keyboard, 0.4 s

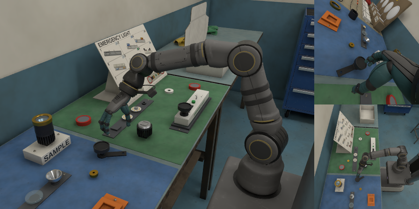R -124 490 763, 1 100 -1, -84 0 -54, 66, tips 12 0 105, 20 78 106, 6 78 105. Base. Camera 1357, 1 47 88, 100 -1 0

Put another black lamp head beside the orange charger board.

> a27 f14 s19 i1 q2 x1
